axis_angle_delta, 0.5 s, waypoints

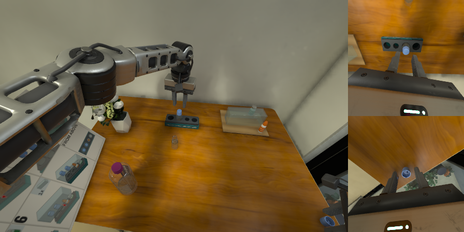R 216 -428 23, 0 0 -100, 87 -50 0, 43. L 580 9 126, 1 0 -100, 26 97 0, 31. Base. Camera 121 5 506, 71 4 -70, 6 -100 0

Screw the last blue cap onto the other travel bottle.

right gripper: 0.0
left position: 0.0 0.0 0.0; rotation: -0.75 0.23 -0.62 0.1
base: 0.0 0.0 0.0
